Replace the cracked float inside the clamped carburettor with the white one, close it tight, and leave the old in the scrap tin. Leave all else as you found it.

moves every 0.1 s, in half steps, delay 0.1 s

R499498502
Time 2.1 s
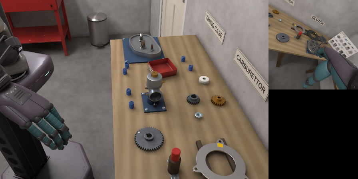C541 R446606339500600500595500469096t515488623i521606624m504606625r487607622l472604602e383529420

R499496502
R499486502e500486500
R497472501e500472500
R497454501e500456500
R497442501e499450502
R499436502e499448502
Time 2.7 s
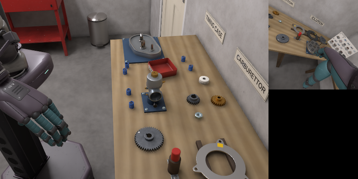C541 R446600339500600500595500469096t515488623i521606624m504606625r487607622l472604602e383523420

R499440502e499448502
R497446501e500448500
R497448501e500448500
R497448501e500448500
R499448502e500448500
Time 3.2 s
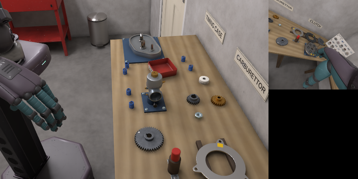C541 R446589339500600500595500469096t515488623i521606624m504606625r487607622l472604602e383514421

R499448502e500448500
R499446502e500448500
R497446501e500448500
R497446501e500448500
R497448501e500448500
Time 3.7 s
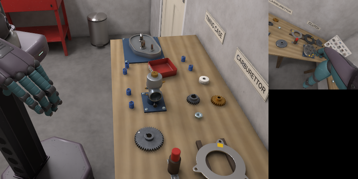C541 R446577339500600500595500469096t515488623i521606624m504606625r487607622l472604602e383500421

R499452502e501448498
R499462502e502450497
R499476502e502464497
hold
hold
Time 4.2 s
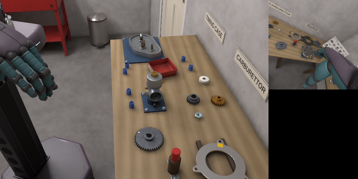C541 R446569339500600500595500469096t515488623i521606624m504606625r487607622l472604602e383492420

hold
hold
B505503500
B515510500
B527519500
B534523500
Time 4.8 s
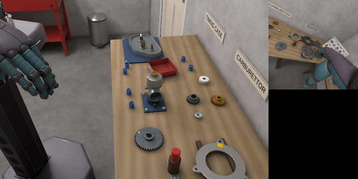C541 R448568339500600500595500469096t515488623i521606624m504606625r487607622l472604602e386491421

B532521500
B520513500
hold
hold
hold
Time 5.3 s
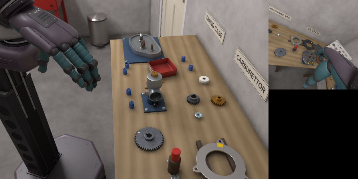C541 R464568344499600500595500469096t515488623i521606624m504606625r487607622l472604602e400491426

hold
hold
hold
hold
hold
